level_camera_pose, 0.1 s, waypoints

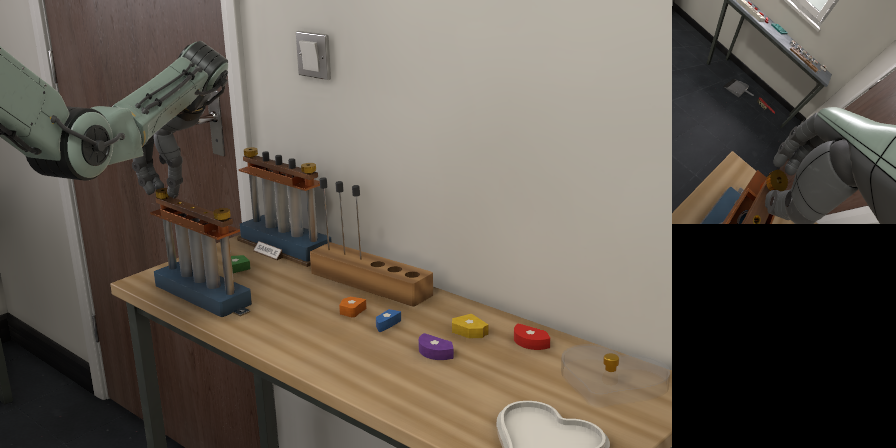R -350 554 1673, 0 100 1, -76 0 65, 32, tips 20 31 149, 31 81 150, 8 81 150, -14 48 80. Base. Camera 749, -2 36 93, 100 5 0
R413638668500600501424500565032t500500500i500500500m500500500r500500500 B500500500

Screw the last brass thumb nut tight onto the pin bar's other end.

R412638668500600501422499563031r500499500 B500500499
